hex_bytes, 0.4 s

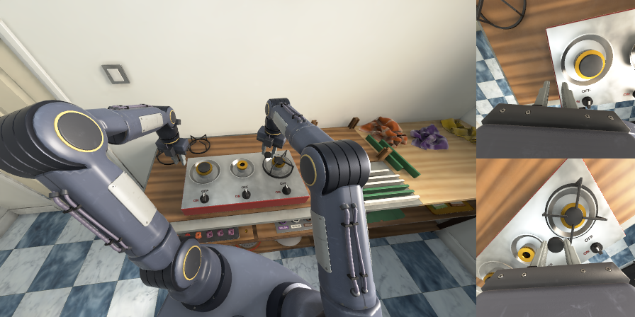R 136 518 490, 0 100 0, 87 0 -50, 32. L -250 521 442, 0 100 -1, 99 0 -16, 24. Base. Head 19 48. Camera 1546, 0 75 66, 100 0 0

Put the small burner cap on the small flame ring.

5AD478876800800800FF88017FC802800800800C8B800800800800800
